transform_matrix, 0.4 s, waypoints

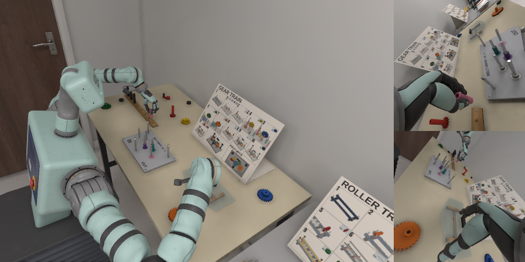R 435 -299 127, 0 0 -100, 57 82 0, 81, tips 13 -10 103, 18 89 104, 3 90 105. L 525 253 108, 0 1 -100, -59 81 1, 7, tips 13 -29 104, 20 -47 105, 5 -49 105. Base. Camera 58 -768 807, 49 65 -59, 82 -56 7
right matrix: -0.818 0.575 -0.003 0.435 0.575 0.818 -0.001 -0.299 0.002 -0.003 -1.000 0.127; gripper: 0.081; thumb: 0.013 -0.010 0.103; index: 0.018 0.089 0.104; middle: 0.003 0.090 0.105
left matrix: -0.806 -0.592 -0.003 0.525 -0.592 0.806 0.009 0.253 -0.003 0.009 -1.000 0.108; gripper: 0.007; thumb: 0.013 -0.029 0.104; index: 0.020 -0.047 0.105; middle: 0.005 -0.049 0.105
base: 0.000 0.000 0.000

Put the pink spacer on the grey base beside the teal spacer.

right matrix: -0.818 0.575 -0.003 0.435 0.575 0.818 0.000 -0.299 0.002 -0.002 -1.000 0.127
left matrix: -0.808 -0.589 -0.003 0.464 -0.589 0.808 0.001 0.119 0.002 0.002 -1.000 0.129; gripper: 0.000; thumb: 0.014 -0.040 0.101; index: 0.019 -0.042 0.103; middle: 0.004 -0.044 0.102
